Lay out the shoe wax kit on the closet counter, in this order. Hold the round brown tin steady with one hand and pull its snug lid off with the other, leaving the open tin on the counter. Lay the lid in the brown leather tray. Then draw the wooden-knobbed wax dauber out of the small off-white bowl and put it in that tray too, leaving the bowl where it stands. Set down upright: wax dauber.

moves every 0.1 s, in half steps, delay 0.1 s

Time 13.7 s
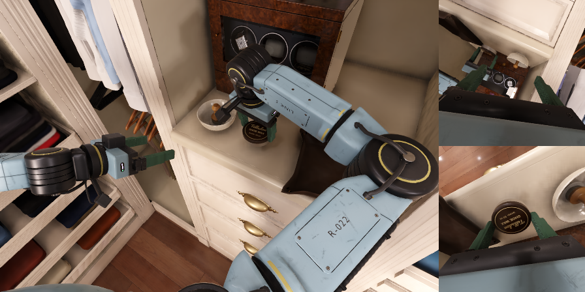C550 R514625366511598514423500564077e555582302 L459613348571539558431522569102e345589306

R449486498500462500500 L533524542542530477500e502630480
R449488498498464500500 L531524541542530479500e517638472
R449488498498464500500 L529526539542528479500e529618470
R451486498500464500500 L520518532534520482500e530574480
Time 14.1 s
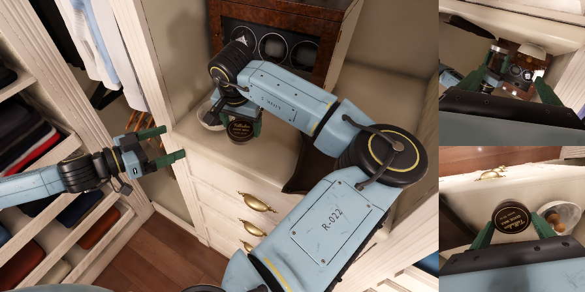C550 R503622366508598516409501541077e551580306 L465619356587510548451507587102e348614301

R449486498500462502500 L515512520523514487500e525538491
R449486498500462502500 L507506511511506493500
R449486498500464500500 L502502504
R449488498500464500500 L500500500500500500500
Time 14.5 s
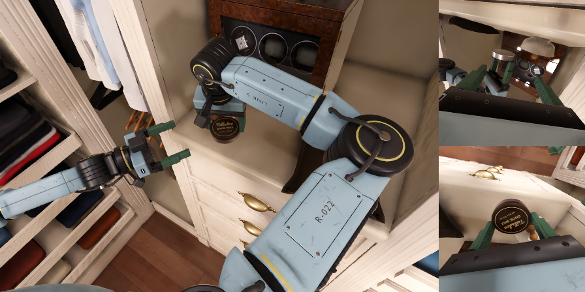C550 R493620365503598517401500517077e549580309 L467621359590500543457500590102e351619300

R449486498500462500500
R449486498500462500500
R451488498500464500500
R459490497500472500500
